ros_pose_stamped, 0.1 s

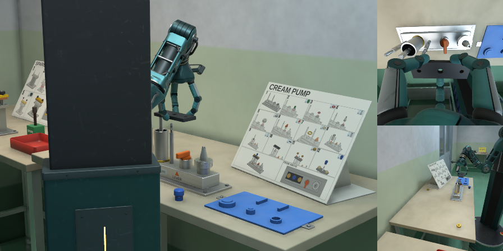R 338 -254 1056, -1 -1 -100, -100 0 1, 56, tips 0 -34 151, 28 16 150, -37 21 152. Base. Camera -1322 74 1397, 95 -21 -22, -21 -98 0
pose: {position: {x: 0.3379, y: -0.2543, z: 1.0558}, orientation: {x: 0.707, y: -0.708, z: -0.001, w: 0.005}}
gripper: {position: 0.0559}
thumb: {thumb_x: 0.0000, thumb_y: -0.0338, thumb_z: 0.1512}
index: {index_x: 0.0278, index_y: 0.0160, index_z: 0.1504}
middle: {middle_x: -0.0372, middle_y: 0.0215, middle_z: 0.1524}
base: {forward: 0.0000, left: 0.0000, turn_left: 0.000}

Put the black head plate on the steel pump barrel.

pose: {position: {x: 0.3766, y: -0.2269, z: 1.0667}, orientation: {x: 0.709, y: -0.705, z: 0.000, w: 0.002}}
gripper: {position: 0.0411}
thumb: {thumb_x: 0.0000, thumb_y: -0.0268, thumb_z: 0.1491}
index: {index_x: 0.0185, index_y: 0.0109, index_z: 0.1472}
middle: {middle_x: -0.0195, middle_y: 0.0111, middle_z: 0.1474}
